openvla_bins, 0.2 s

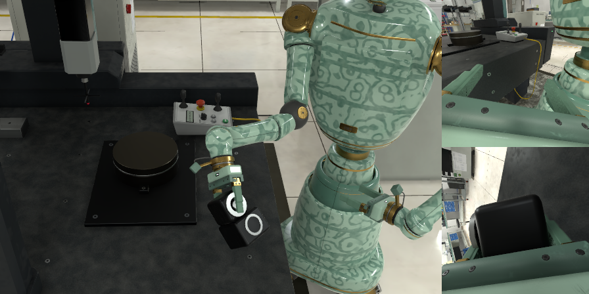R 26 180 1387, 15 96 -23, -54 28 80, 80. L 420 147 1578, -70 -37 60, 69 -16 71, 110. Camera 1093, 3 -81 -58

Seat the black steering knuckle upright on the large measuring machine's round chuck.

128 128 128 128 128 128 162 128 128 128 128 128 128 255
